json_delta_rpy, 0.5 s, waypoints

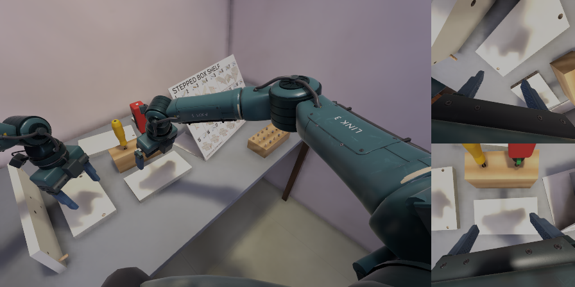R 606 -23 117, 32 19 -93, 51 -86 0, 110. L 539 181 116, -6 -12 -99, 83 -56 2, 80. Base. Head -22 42. Camera 107 -31 580, 69 -28 -67, -37 -93 0

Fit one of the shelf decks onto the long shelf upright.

{"right": {"position": {"x": 14.6, "y": 9.6, "z": -69.3}, "rotation": {"roll": 0.0, "pitch": -0.2, "yaw": 0.0}}, "left": {"position": {"x": -0.1, "y": 0.0, "z": 0.1}}}
